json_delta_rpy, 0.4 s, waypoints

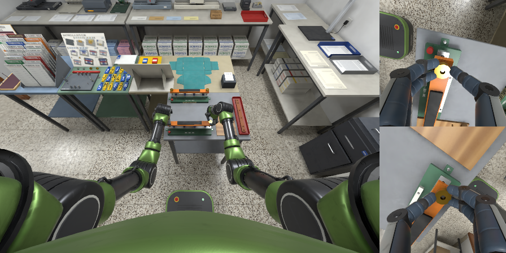R 628 -146 125, 1 0 -100, -78 -63 -1, 17, tips 0 -19 145, 12 15 146, -12 15 146. L 624 159 126, 0 0 -100, 99 12 0, 18, tips 0 19 145, 12 -14 146, -12 -16 146. Base. Camera 102 1 961, 50 0 -87, 1 -100 0

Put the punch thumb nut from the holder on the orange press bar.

{"right": {"position": {"x": -0.3, "y": -0.3, "z": 1.4}, "rotation": {"roll": -0.1, "pitch": -0.2, "yaw": 8.9}, "grip": 0.17, "thumb": {"thumb_x": 0.0, "thumb_y": -3.2, "thumb_z": 0.1}, "index": {"index_x": 0.0, "index_y": 3.3, "index_z": 0.1}, "middle": {"middle_x": 0.0, "middle_y": 3.2, "middle_z": 0.1}}, "left": {"position": {"x": 0.8, "y": -1.5, "z": 0.4}, "rotation": {"roll": -0.4, "pitch": -0.1, "yaw": 8.5}, "grip": 0.18, "thumb": {"thumb_x": 0.0, "thumb_y": 2.1, "thumb_z": 0.0}, "index": {"index_x": 0.0, "index_y": -3.5, "index_z": 0.1}, "middle": {"middle_x": 0.0, "middle_y": -3.4, "middle_z": 0.1}}, "base": {"forward": -0.2, "left": 0.3, "turn_left": 0.0}}
